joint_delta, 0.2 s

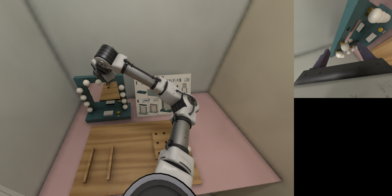R joints 13 85 -61 110 66 -84 -67, 685 394 357, 42 58 -70, -21 -69 -69, 86. Torso joints 668. Base. Head 15 42. Camera 251 22 666, 72 19 -67, 26 -97 0

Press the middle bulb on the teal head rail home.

R484501515448558480524500 T505 B500500500
